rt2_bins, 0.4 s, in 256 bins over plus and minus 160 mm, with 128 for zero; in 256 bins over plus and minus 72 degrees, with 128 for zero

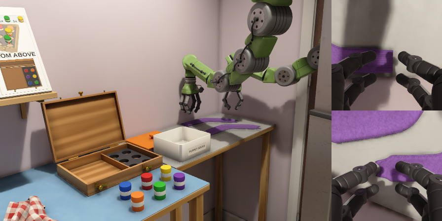R 571 -17 92, -1 -1 -100, 65 76 -1, 25, tips 18 -21 146, 18 20 147, -18 20 147, -18 -20 146. L 616 226 92, 2 0 -100, -26 97 0, 30, tips 18 23 147, 18 -23 147, -18 -23 147, -18 22 147. Base. Camera -759 970 473, 89 -39 -24, -41 -91 -3

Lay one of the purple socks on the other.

0 149 126 104 128 128 128 206 128 128 128 128 128 128 128 128 128 128 128 128 147 134 105 128 128 128 195 128 128 128 128 128 128 128 128 128 128 128 128 128 128 128
